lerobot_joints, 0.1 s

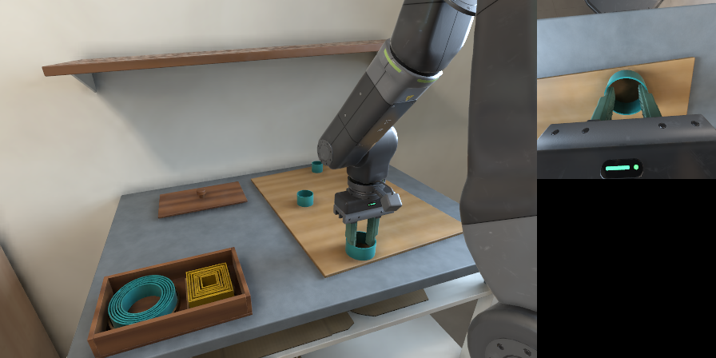R joints -9 27 113 0 40 8, 411 -12 32, 0 0 -100, -1 100 0, 36. Torso joints 437. Base. Camera -43 304 437, 88 -23 -42, -28 -96 -5
{"j1.pos": -8.9, "j2.pos": 27.1, "j3.pos": 112.9, "j4.pos": -0.3, "j5.pos": 40.3, "j6.pos": 8.4, "grip.pos": 33, "t1.pos": 437.4, "forward.pos": 0.0, "left.pos": 0.0, "turn_left.pos": 0.0}

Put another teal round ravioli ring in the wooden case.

{"j1.pos": -9.0, "j2.pos": 25.0, "j3.pos": 112.0, "j4.pos": -0.3, "j5.pos": 43.2, "j6.pos": 8.4, "grip.pos": 34, "t1.pos": 437.4, "forward.pos": 0.0, "left.pos": 0.0, "turn_left.pos": 0.0}
